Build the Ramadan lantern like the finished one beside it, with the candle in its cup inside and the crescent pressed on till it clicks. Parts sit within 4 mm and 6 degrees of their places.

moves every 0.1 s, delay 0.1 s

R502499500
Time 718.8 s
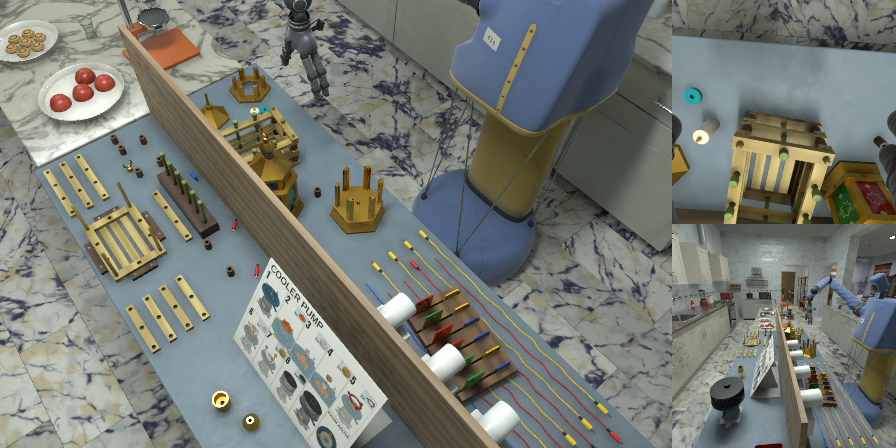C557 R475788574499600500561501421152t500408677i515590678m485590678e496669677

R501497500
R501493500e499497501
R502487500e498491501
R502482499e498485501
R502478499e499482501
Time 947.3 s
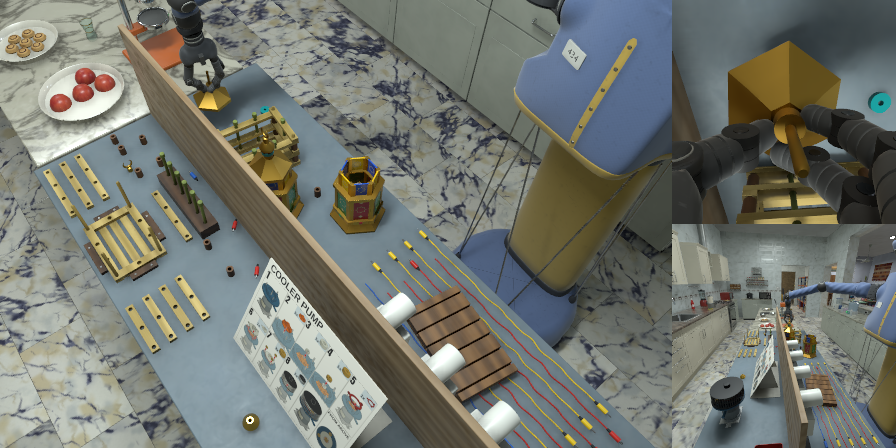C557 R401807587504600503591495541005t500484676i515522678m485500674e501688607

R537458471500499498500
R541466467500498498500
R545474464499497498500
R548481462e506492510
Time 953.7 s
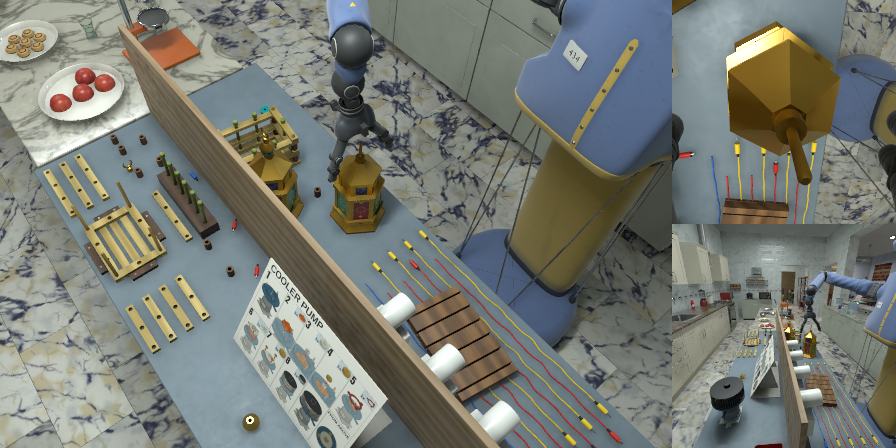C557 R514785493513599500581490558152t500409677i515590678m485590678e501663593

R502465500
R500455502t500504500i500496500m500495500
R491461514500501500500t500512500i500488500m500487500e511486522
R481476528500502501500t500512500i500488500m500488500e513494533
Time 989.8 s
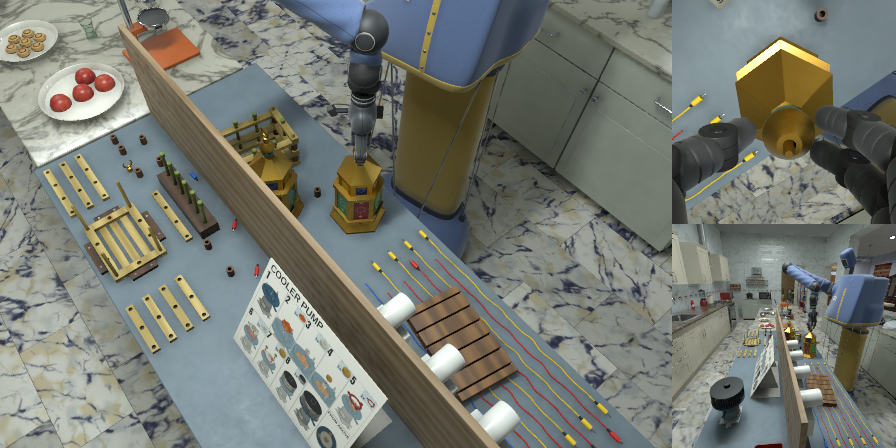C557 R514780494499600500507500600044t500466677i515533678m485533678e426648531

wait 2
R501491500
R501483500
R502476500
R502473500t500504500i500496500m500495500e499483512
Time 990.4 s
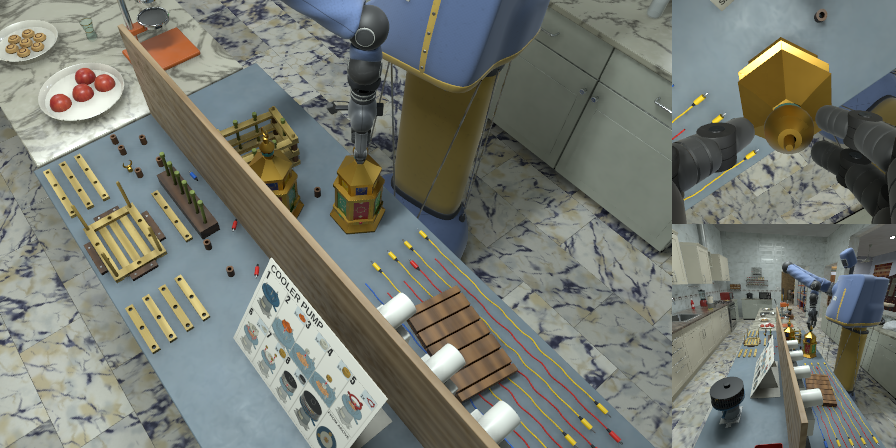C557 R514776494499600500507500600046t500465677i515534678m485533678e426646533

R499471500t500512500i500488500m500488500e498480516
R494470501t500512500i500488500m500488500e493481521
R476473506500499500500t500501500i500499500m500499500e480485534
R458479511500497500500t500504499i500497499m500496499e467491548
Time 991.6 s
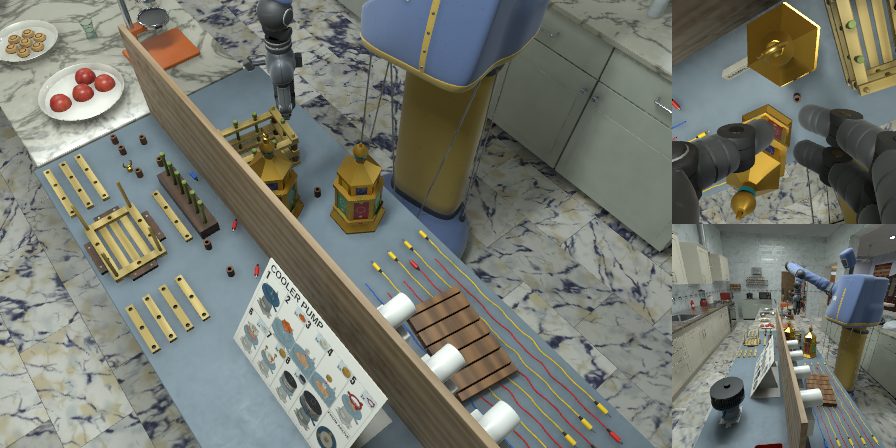C557 R464753507501600493489507599014t500482676i515519677m485518677e399637593

R438493515497490501500e484518561
R439493514496490501500e488519559
R440493514496491500500e492519554
R439493515497491500500e493519552
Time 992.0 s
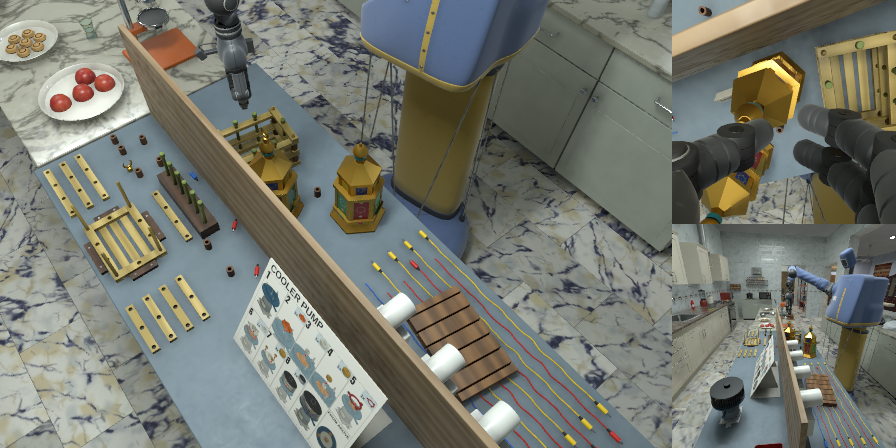C557 R436750513503599489475512596016t500480677i515519678m485519678e392644620

R439494515497490500500e495520545
R439495515497490500500e497518540
R438496515497491500500e499516533
R439498515497491500500e499516528
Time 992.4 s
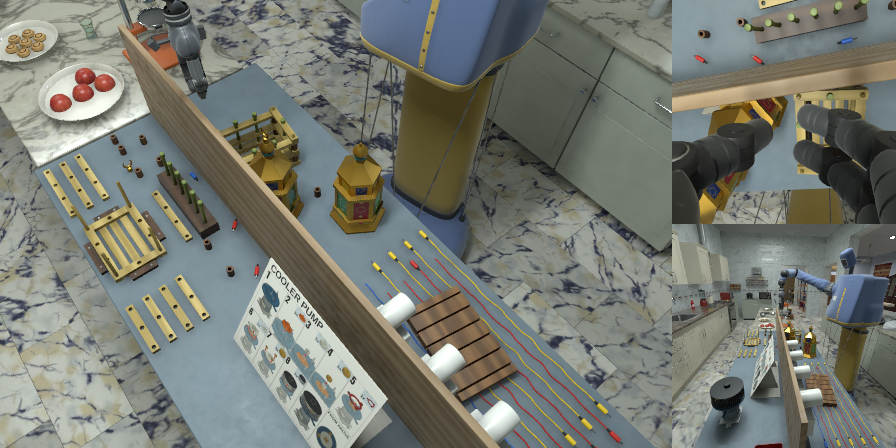C557 R409748521507598484461517590017t500480677i515519678m485519678e391652641

R440504514497491500500e499515521
R441513514497492500500e498516514
R448527512498493500500e496518508
R456540510498494500500e494521502
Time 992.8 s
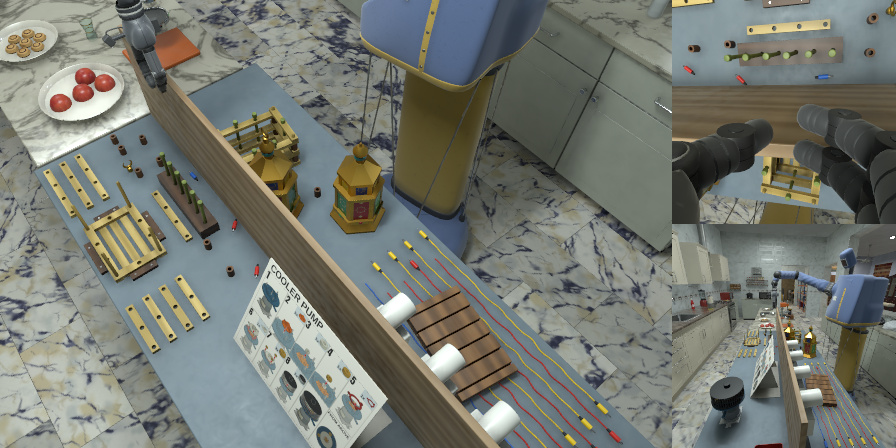C557 R382750527512597481450523584017t500480677i515519678m485519678e391658650

R463549509499495500500e493523497
R467553508499496500500e493523494
R469553507498497501500e494521493
R470553508498497501500
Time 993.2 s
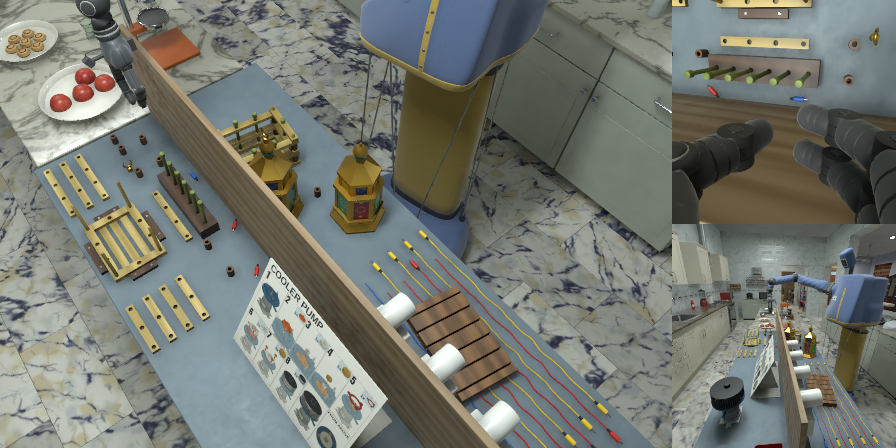C557 R363773532516597480443526578017t500480677i515519678m485519678e388669649

R470554508499497501500
R469554507499497501500
R469554506499497501500
R469554507499498500500e493524476
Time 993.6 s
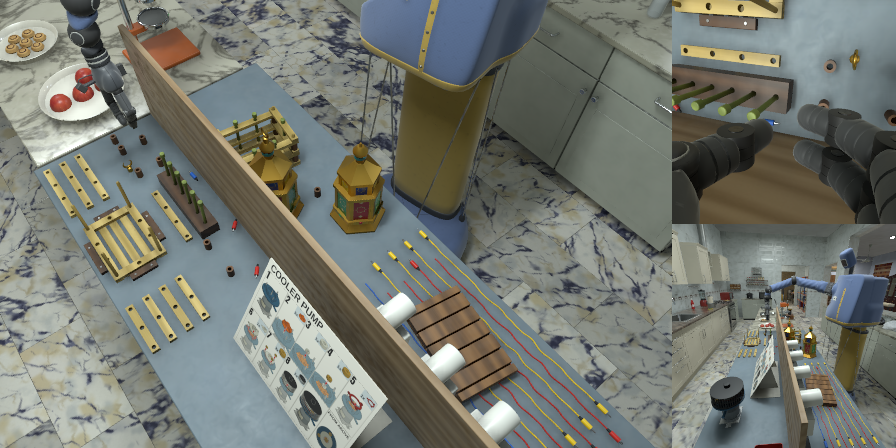C557 R348797536518596480439527575017t500480677i515519678m485519678e385678643

R470555507499499501500e494523475
R472554507499499501500
R478550505
R485544502
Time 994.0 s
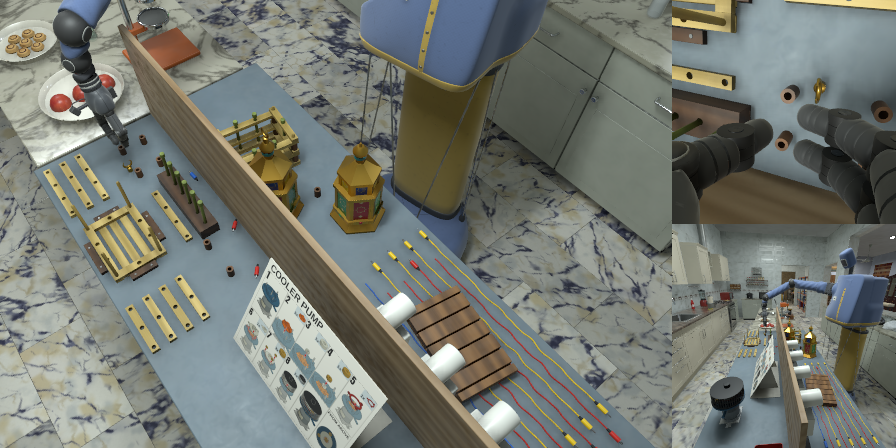C557 R336818540519596479438528573017t500480677i515519678m485519678e383685636

R494533500e497526486
R500521499e498524493
R502509499e499517496
hold
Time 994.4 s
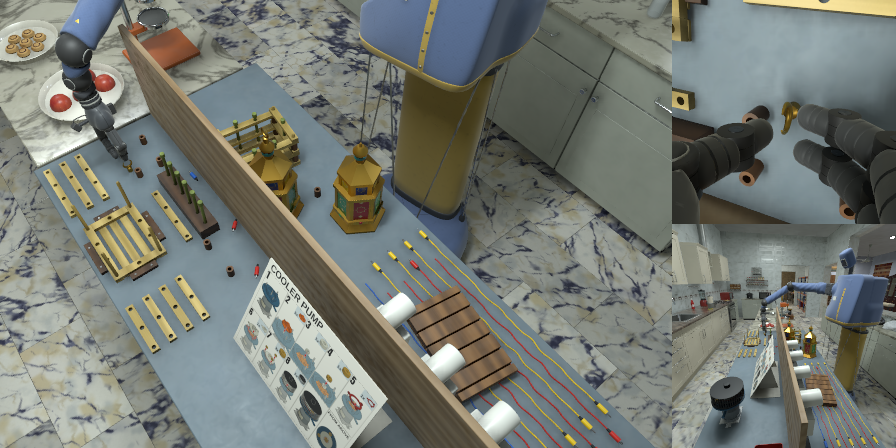C557 R331834541519596479438528573017t500480677i515519678m485519678e382695631

hold
hold
hold
R502499500
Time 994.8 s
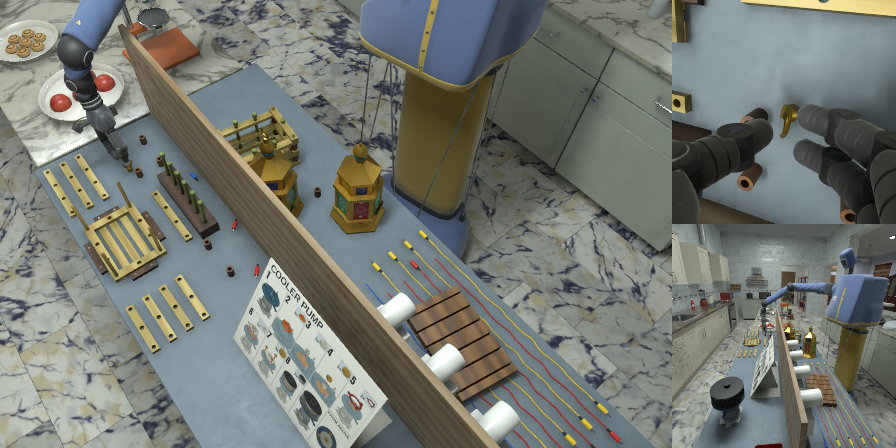C557 R331834540518596479438528573017t500480677i515519678m485519678e382696631

hold
R503498501
hold
hold
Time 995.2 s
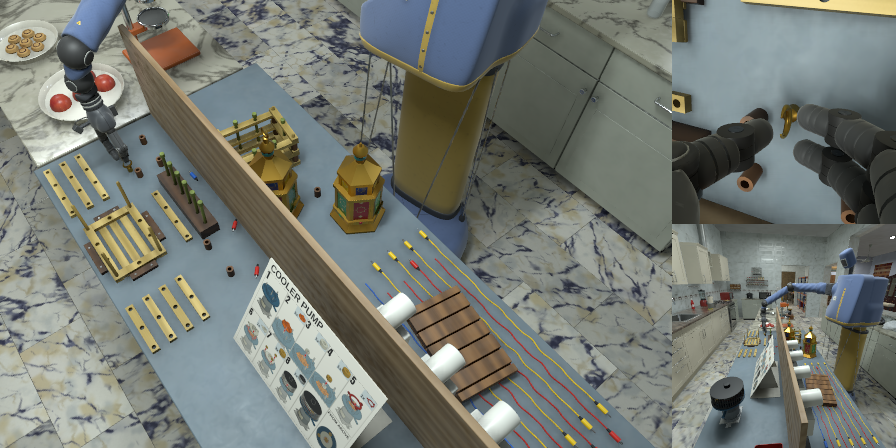C557 R332835540518596479438528573017t500480677i515519678m485519678e382696631

hold
R504504498t500502499i500498499m500498499
R507510496t500504499i500496499m500497499
R506516496500499501500t500502500i500498500m500499500
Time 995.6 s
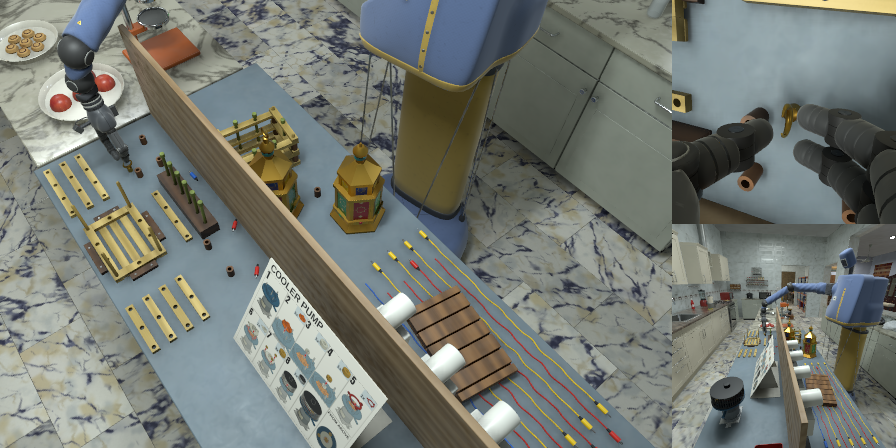C557 R332835540518596479438528573016t500480676i515519678m485518678e382697631

R504519498t500503499i500498499m500498499
R503518500t500498501i500501501m500501501
R502513501
R501505501t500498501i500501501
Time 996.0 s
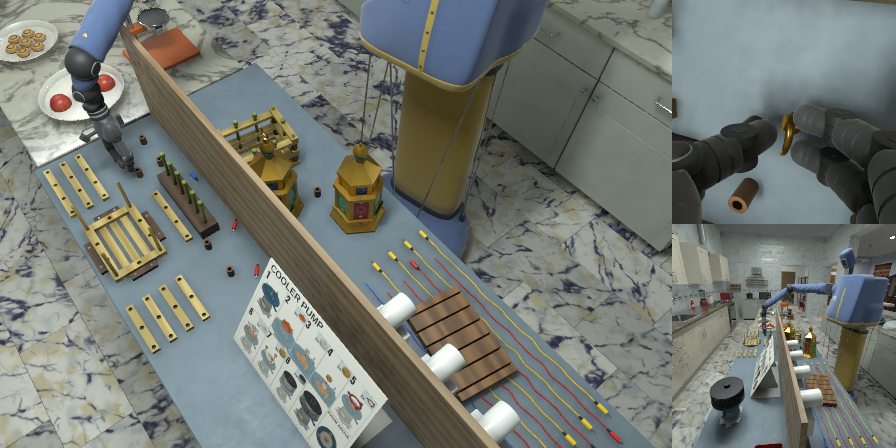C557 R334845539518596479437528573012t500482676i515517678m485517678e381702628

hold
R502498500
Rt500504500i500495500m500495500
Rt500505500i500494500m500494500
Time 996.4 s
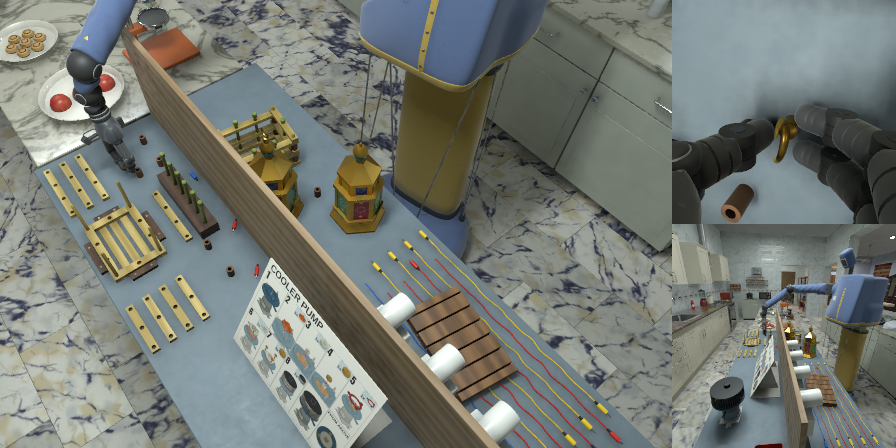C557 R334846539518596479437528573014t500481677i515517679m485518679e381702628

Rt500505500i500494500m500494500
Rt500505500i500494500m500494500
Rt500500499i500499499m500494499
R501498500t500503498i500496498m500498498
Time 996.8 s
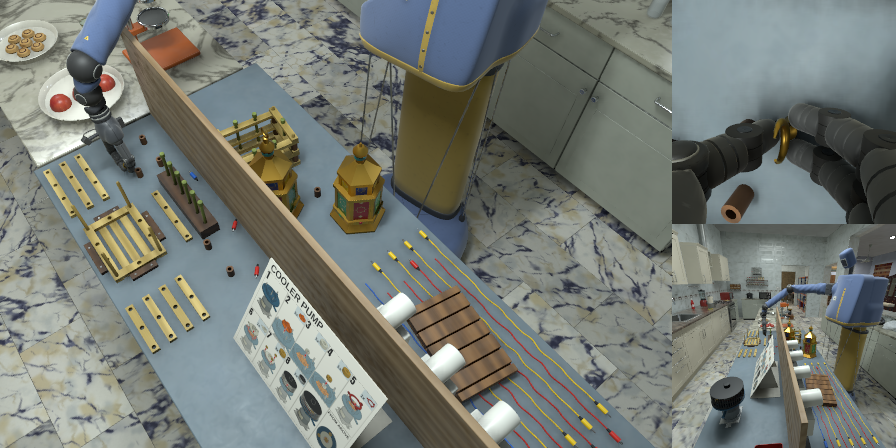C557 R334846539518596479437528573003t500486677i515512679m485510679e381702628

Rt500504498
Rm500501500
hold
Rm500499500
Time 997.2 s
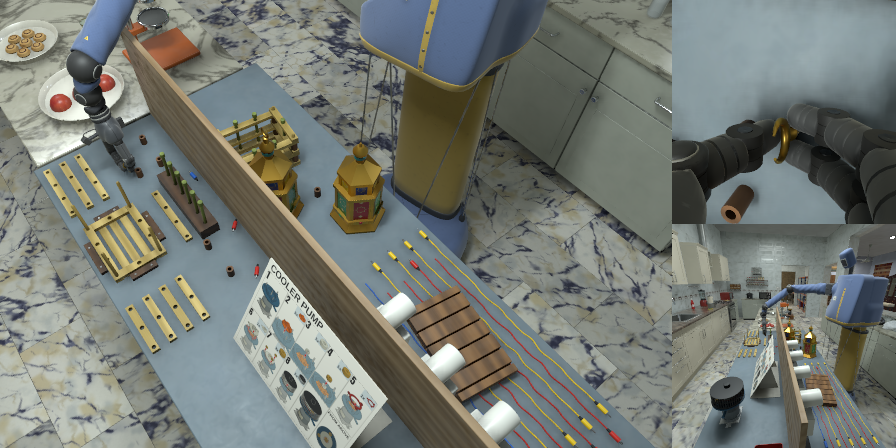C557 R334846539518596479437528573002t500487676i515512678m485510678e381702628

hold
hold
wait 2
R501497500
hold
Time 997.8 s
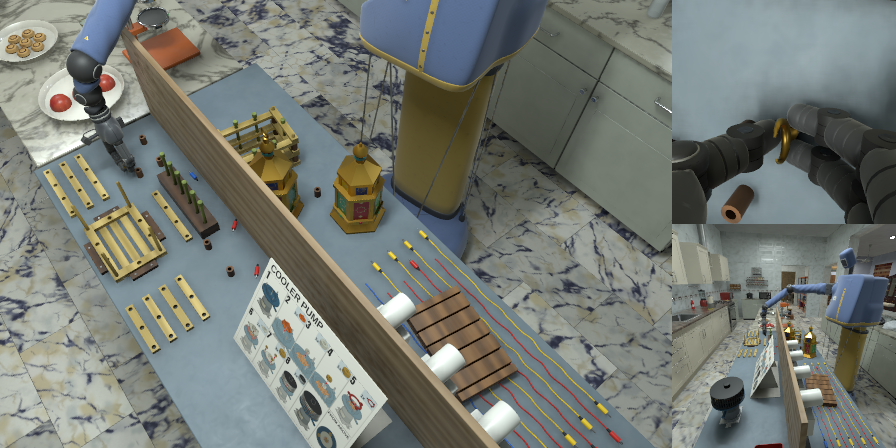C557 R334846539518596479437528573001t500487676i515512678m485510678e381702628

hold
hold
R502495500
R502491500
R501485501
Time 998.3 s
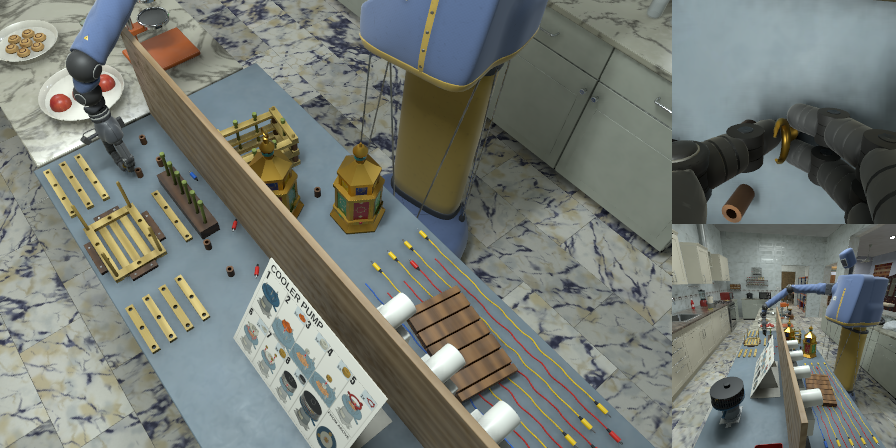C557 R334845539518596479437528573001t500487676i515512678m485510678e381701628

R501482501
R501484500
R502488500
hold
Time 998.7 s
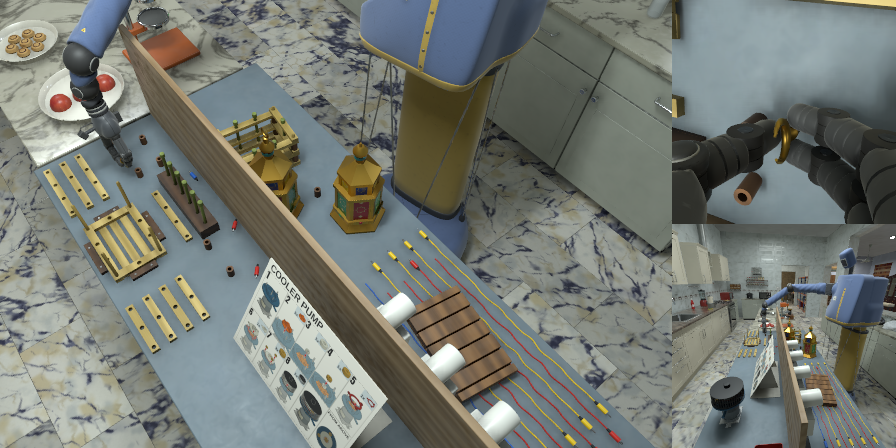C557 R333839539518596479437528573001t500487676i515512678m485510678e382698630

R501497500
hold
hold
R502490501
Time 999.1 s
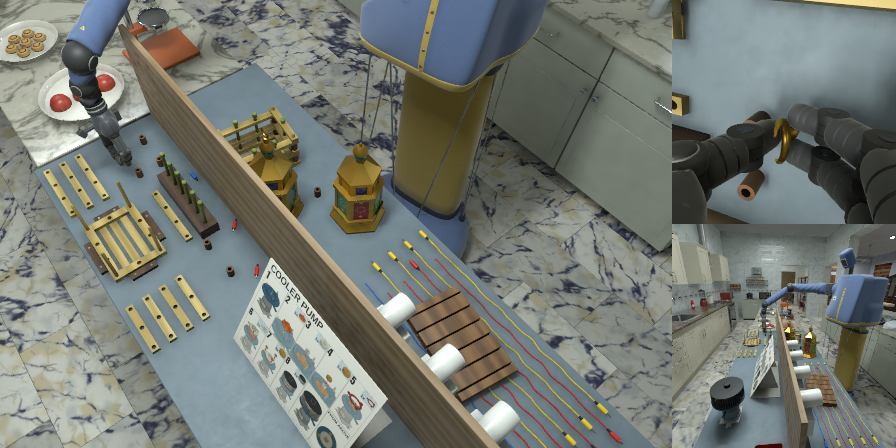C557 R333838539518596479437528573001t500487676i515512678m485510678e382698630

R503480500
R509467498
R517457496
R524449495500498500500
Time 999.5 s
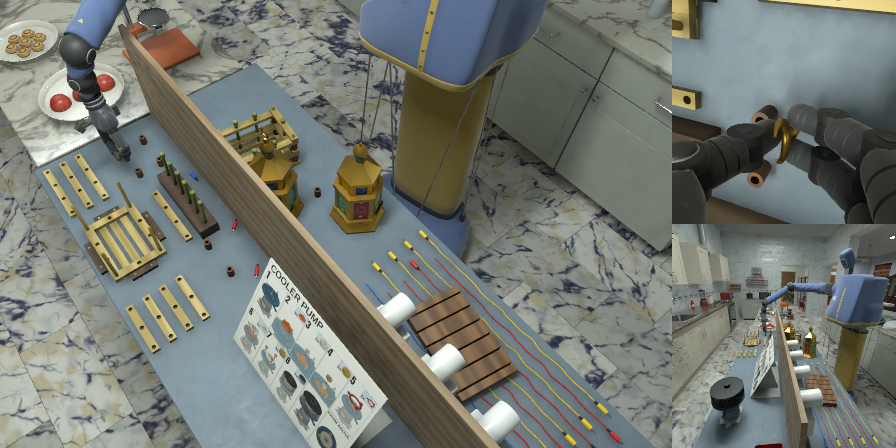C557 R336828538517596479437528573001t500487676i515512678m485510678e382692636

R529446493500497499500i500496498e503476511
R532445492501496499500e503475508
R532444492501495499500e503478507
R532444492500494499500e504478508
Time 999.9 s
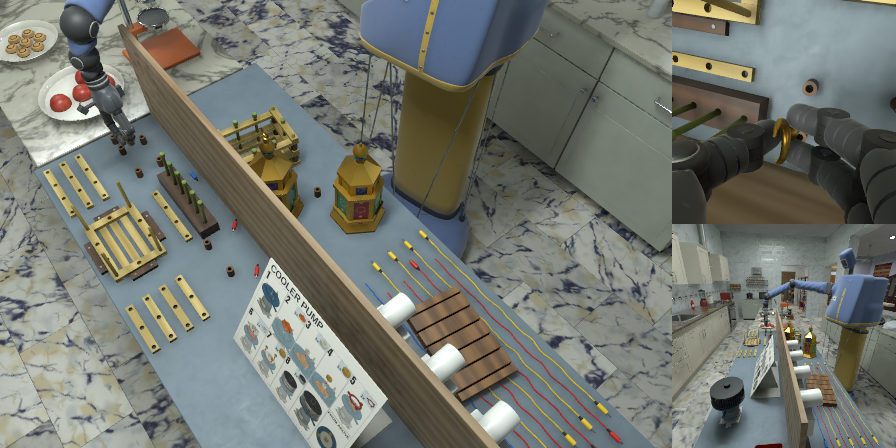C557 R348806536518596479434527570001t500487676i515511678m485510678e384681643

R533445493500494499500i500496499
R533445493501494499500
R533444492501493499500
R533445491500493499500
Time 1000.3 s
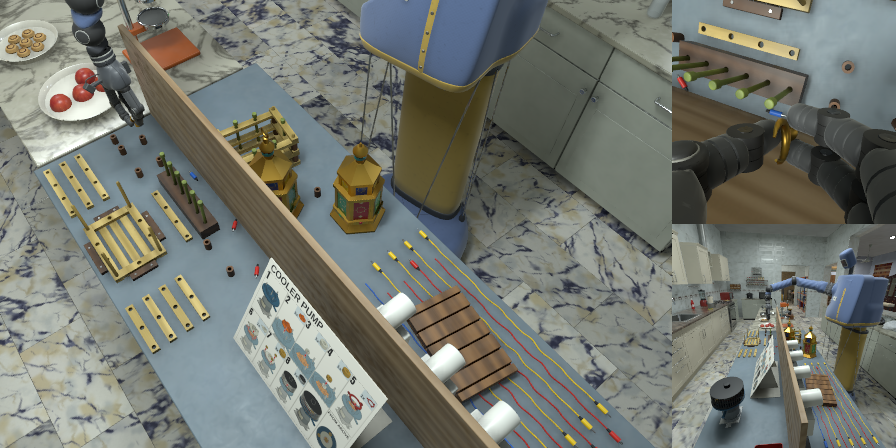C557 R359785533519596480429527564001t500487676i515511678m485510678e386674647

R533445492500493499500e504478497
R534445492501492499500e504476494
R536446491501491499500e504477491
R542453490500490499500e504480490
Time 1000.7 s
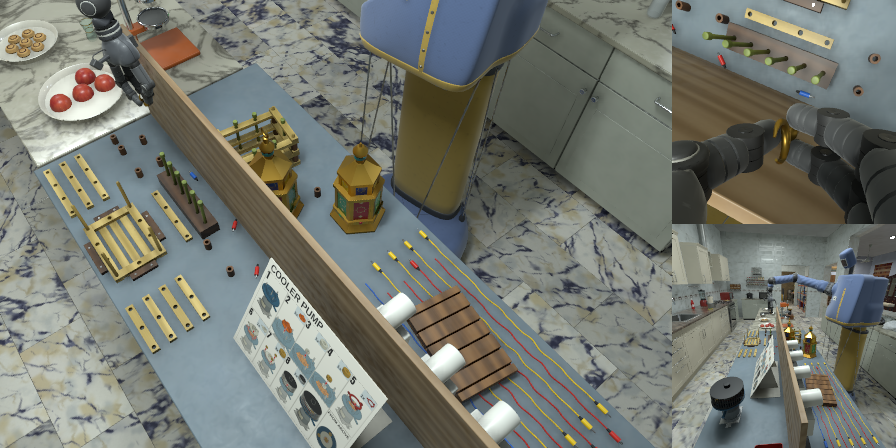C557 R375759529521596483421527555001t500487676i515511678m485510678e389662647

R549460488500488499500e504480489
R556473486500486499500e502485485
R561486485500485499500e501488481
R563495485500484499500e500490478
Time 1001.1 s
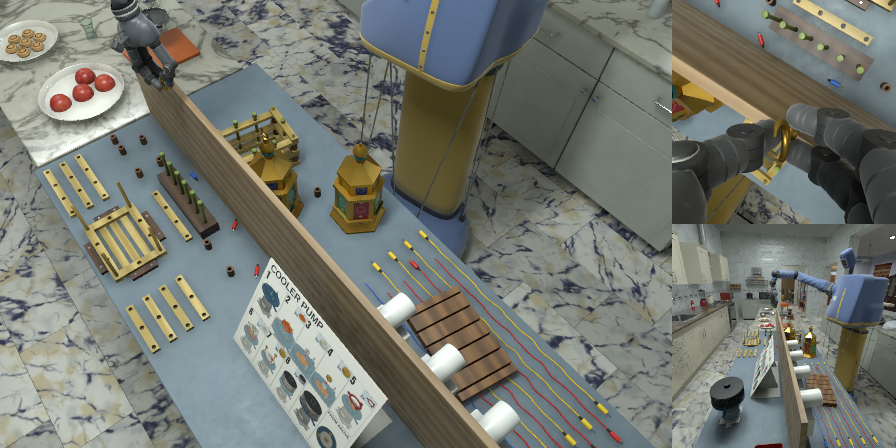C557 R396745524524596487413527540001t500487676i515511678m485510678e390655642

R563499485500483499500e500491475
R564501486499482499500e500493473
R564501485499482499500e500494471
R564502486499483499500e501493467
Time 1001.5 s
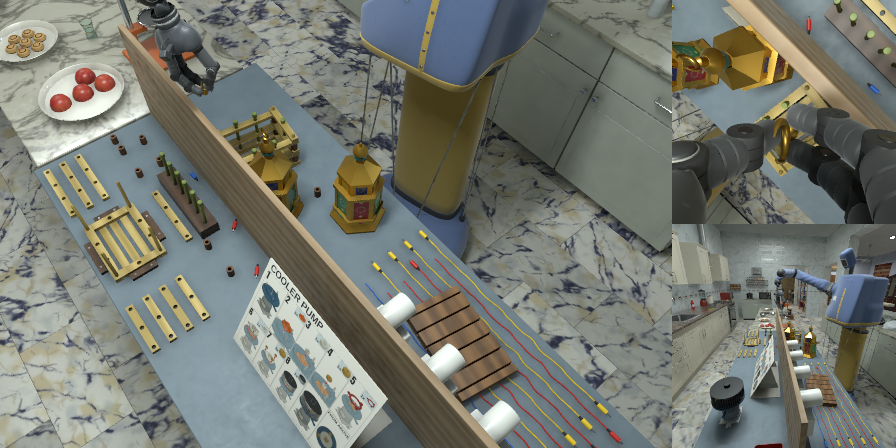C557 R422745517526596492405527517001t500487676i515511678m485510678e390650630

R564503485499483498500e502493464
R564503485500484498500e503493461
R564503485500484499500e504494458
R564504486499484499500e507494456
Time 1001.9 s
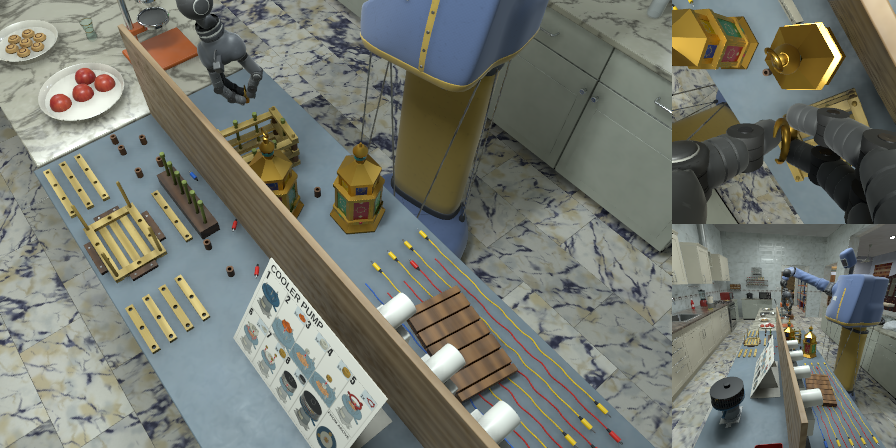C557 R449747511527596499404527494001t500487676i515511678m485510678e392645612

R564506486499485499500e508495454
R564507486499486498500e510497451
R564507485499486498500
R564508486499487499500
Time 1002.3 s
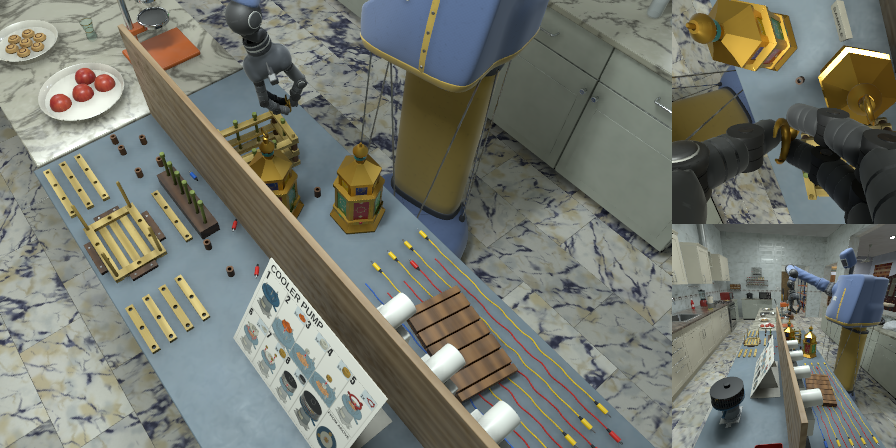C557 R475750504527596504408527472001t500487676i515511678m485510678e397642589

R564508486499488499500
R564509486500491499500e521502445
R561511487500493499500e522503448
R551517489500495499500e518509455
